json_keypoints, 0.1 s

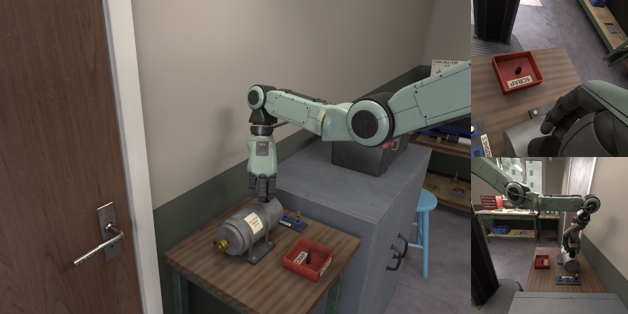R 711 85 155, 28 -19 -94, -76 56 -34, 42, tips 20 26 149, 31 86 150, 8 87 150, -13 49 80. Camera -17 660 673, 77 -49 -41, -54 -84 1
{"arm": {"points": [677.4, 108.7, 268.0, 734.7, 68.1, 165.9, 687.8, 102.6, 144.7], "thumb": [19.7, 25.6, 148.8], "index": [31.1, 86.3, 149.6], "middle": [8.5, 87.1, 149.6], "ring": [-13.4, 48.7, 79.5]}}

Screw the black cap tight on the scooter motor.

{"arm": {"points": [671.8, 98.8, 267.9, 736.5, 76.9, 165.2, 686.0, 94.2, 145.4], "thumb": [19.7, 29.6, 148.8], "index": [31.2, 83.8, 149.6], "middle": [8.4, 83.6, 149.6], "ring": [-13.4, 48.8, 79.3]}}
